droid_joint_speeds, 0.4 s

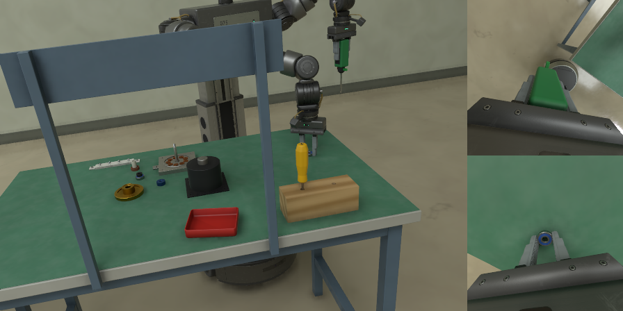R joints 88 -7 -119 48 -66 17 24, 618 -43 14, 0 0 -100, -82 -57 0, 28. L joints 134 48 -122 134 -72 23 -9, 396 317 254, 0 0 -100, 0 -100 0, 42. Torso joints 771. Base. Camera 1594 -835 575, -81 42 -41, 49 86 -10

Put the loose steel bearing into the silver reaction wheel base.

[0.14, 0.11, 0.09, 0.26, -0.08, -0.03, 0.27, 0.83, 0.01, 0.00, 0.00, 0.01, 0.00, 0.01, 0.01, 0.73, -0.003, 0.000, 0.000, 0.000]
